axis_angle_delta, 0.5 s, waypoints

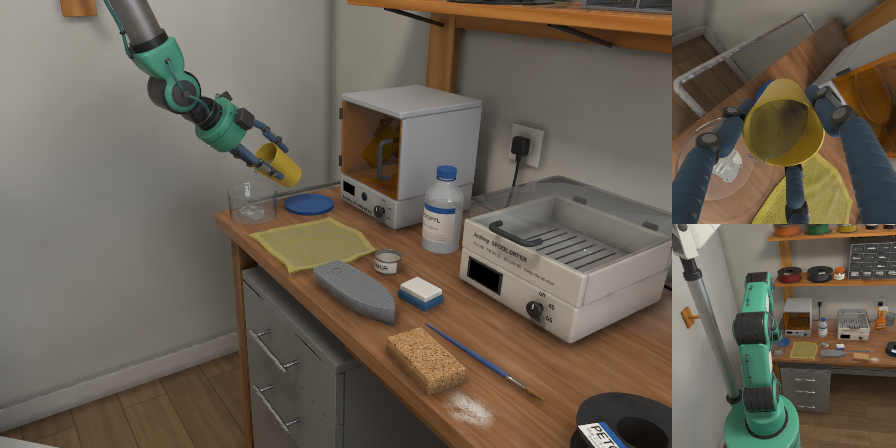R 523 653 115, 46 60 -65, 39 52 76, 69. Camera 936 -546 526, -20 89 -41, 98 22 1

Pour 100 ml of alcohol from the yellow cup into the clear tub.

position: -0.1 -0.2 -0.2; rotation: 0.82 -0.57 0.00 8.1; gripper: 6.5
